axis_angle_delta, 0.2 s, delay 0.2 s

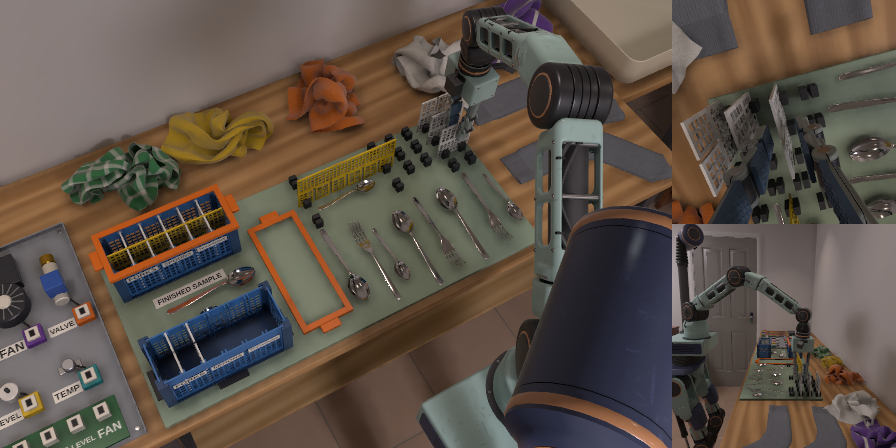R 591 -263 946, 0 0 -100, -100 1 0, 28. Base. Camera -107 456 2134, 44 -27 -86, -49 -87 2

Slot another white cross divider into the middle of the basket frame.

position: 0.0 0.0 0.0; gripper: 0.0
base: 0.0 0.0 0.0
